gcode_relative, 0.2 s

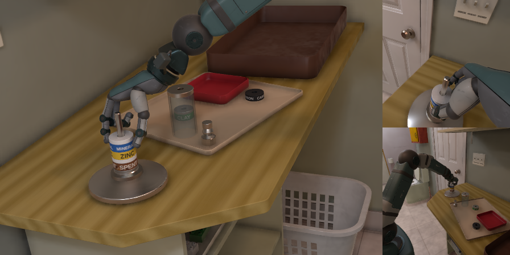R 721 217 98, 14 46 -88, 96 -29 0, 33, tips 15 14 124, 15 79 126, 6 44 74. Base. Camera 374 1159 565, 20 -89 -42, -98 -17 -10

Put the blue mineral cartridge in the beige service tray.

G91 G1 X0.0 Y0.0 Z0.0 A0.0 B0.0 C0.0 S27.5
M100 (thumb) 0.0 1.9 0.0
M100 (index) 0.0 -3.1 0.0
